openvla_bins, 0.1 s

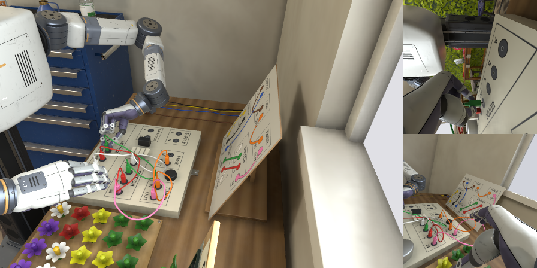R -260 109 640, 21 36 91, 84 -54 2, 96, tips 15 -12 123, 21 106 124, 4 106 125, -13 107 122, -28 104 102. L -296 29 963, -25 94 -23, 97 25 -1, 2, tips 12 -35 124, 16 -59 126, 7 -45 62, -11 -43 56, -22 -42 51. Base. Camera 661, 2 -80 -60

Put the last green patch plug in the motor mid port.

128 128 128 128 128 128 255 128 128 128 128 128 128 128 128 128 128 128 128 128 128 128 128 126 127 131 130 128 19 128 129 127 129 127 127 128 128 128 128 128 128 128 128 128 128 128 128
